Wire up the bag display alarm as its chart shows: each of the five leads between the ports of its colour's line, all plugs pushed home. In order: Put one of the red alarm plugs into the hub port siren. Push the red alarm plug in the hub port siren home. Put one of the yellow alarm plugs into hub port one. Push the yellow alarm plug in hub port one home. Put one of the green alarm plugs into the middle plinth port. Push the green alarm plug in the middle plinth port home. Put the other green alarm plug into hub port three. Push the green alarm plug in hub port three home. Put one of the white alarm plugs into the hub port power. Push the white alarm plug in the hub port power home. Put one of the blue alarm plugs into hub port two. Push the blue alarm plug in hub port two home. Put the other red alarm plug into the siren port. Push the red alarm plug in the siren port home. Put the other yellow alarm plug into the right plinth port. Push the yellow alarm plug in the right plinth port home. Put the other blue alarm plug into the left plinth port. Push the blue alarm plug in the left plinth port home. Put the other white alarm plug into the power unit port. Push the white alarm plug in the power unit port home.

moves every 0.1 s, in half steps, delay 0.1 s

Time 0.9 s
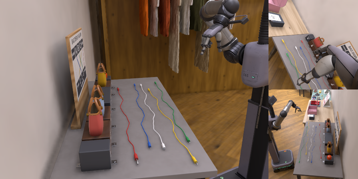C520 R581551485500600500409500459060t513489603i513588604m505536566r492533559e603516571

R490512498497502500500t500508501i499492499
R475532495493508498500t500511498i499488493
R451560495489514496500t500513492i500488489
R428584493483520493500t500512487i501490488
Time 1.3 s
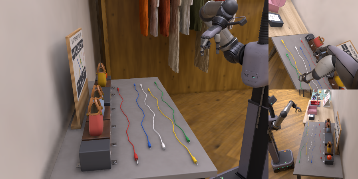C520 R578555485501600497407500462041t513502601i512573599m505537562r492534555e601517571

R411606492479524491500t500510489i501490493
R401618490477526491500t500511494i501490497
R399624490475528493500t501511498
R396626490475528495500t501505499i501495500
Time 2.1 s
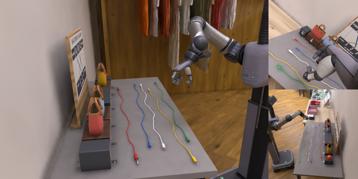C520 R549589482504596473401501488017t514517590i514558592m505536562r492534555e588531570

R397626491474528501500t499500500i500498500
R399624490474528501500t500504499i501495498m500500499r500500499
R407612490476526503500t500502500i500500499m501500500r500500501
R420598493479524503500t500504499i500497499r500500499
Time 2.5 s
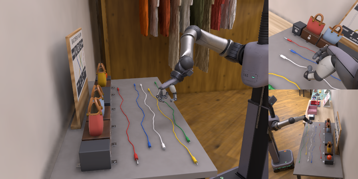C520 R531611480499591458400501505012t514521590i515555591m505536562r492534555e580545563

R442570494484518503500t500501500i499502501m500500501r500500501
R468542496
hold
Ri500501500
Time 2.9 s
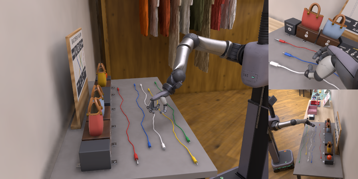C520 R523620479495588453401500512012t514522590i514557592m505536563r492534556e578552560

R500498497498500501500
R502498499
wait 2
B503497504
B509490513
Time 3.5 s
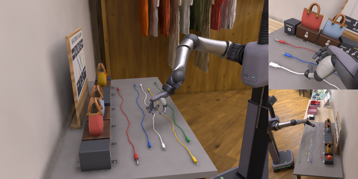C520 R523620479494588452401500512012t514522590i514557591m505536563r492534556e578553560

B519480525
B529471537
B537463548
B542458555
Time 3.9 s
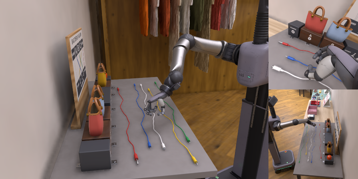C520 R517620471498588452400500504012t514522590i514557591m505536563r492534556e562553555

B546455559
B546455560
B544457557
B539462551
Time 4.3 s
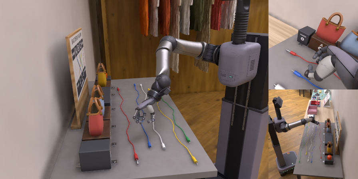C520 R505620453506588452401500487012t514522590i514557591m505536563r492534556e536553544

B533468543
B524476532
B514485519
hold
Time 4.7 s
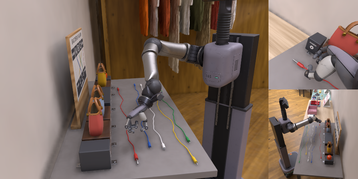C520 R500621441512588453403500477012t514522590i514557591m505536563r492534556e524553537

hold
hold
hold
hold
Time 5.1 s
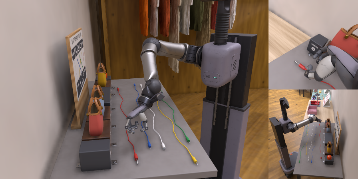C520 R501620440512588453403500475012t514522590i514557591m505536563r492534556e522553536

hold
hold
hold
R499518493
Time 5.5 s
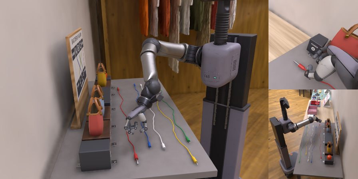C520 R500620440512588453403500475012t514522590i514557591m505536563r492534556e522553536

R497542484
R493572474
R491588468
R491594471
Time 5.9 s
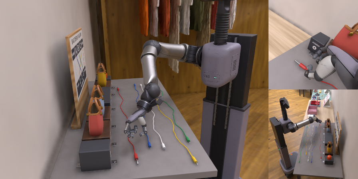C520 R499625438512588453403500475012t514522590i514557591m505536563r492534556e523556533

R494588478
R498574489
R500554494
R502532499
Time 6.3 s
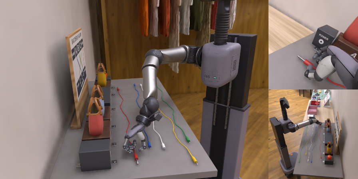C520 R498641434512588453403500475012t514522590i514557591m505536563r492534556e525568526

R503516500
hold
Rt501504500i501496500
Ri501495500
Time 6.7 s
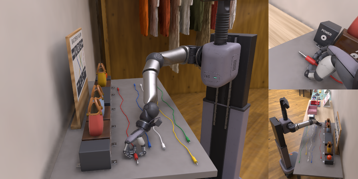C520 R498644434512588453403500475012t514522590i514557591m505536563r492534556e526570525

Ri500495500
Rt500502500i500495500
Rt500502500i500495500
Ri501495500
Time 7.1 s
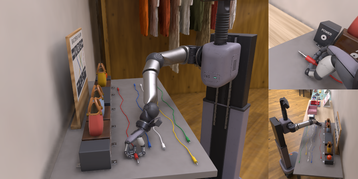C520 R498644434512588453403500475005t515526590i515551592m505536563r492534556e526570525

Rt500500499i500498499r500500499
Rt501503498i501495497m500500498r500500498
Rt501506498i501494497m500500497r500500497
hold
